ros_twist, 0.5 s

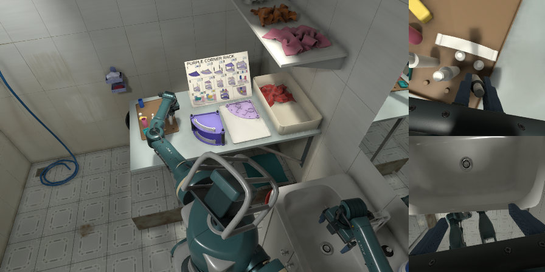R 380 -202 181, 0 0 -100, -18 -98 0, 110. L 205 847 73, 3 35 -94, 100 -8 0, 20. Base. Camera -171 -304 1165, 31 60 -74, 85 -52 -6

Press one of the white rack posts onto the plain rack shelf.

right_twist: {linear: {x: 0.000, y: 0.000, z: 0.000}, angular: {x: 0.00, y: 0.00, z: 0.00}}
right_gripper: {position: 0.110}
left_twist: {linear: {x: 0.043, y: -0.036, z: 0.124}, angular: {x: -0.02, y: -0.01, z: -0.02}}
left_gripper: {position: 0.000}
cmd_vel: {linear: {x: 0.000, y: 0.000}, angular: {z: 0.000}}
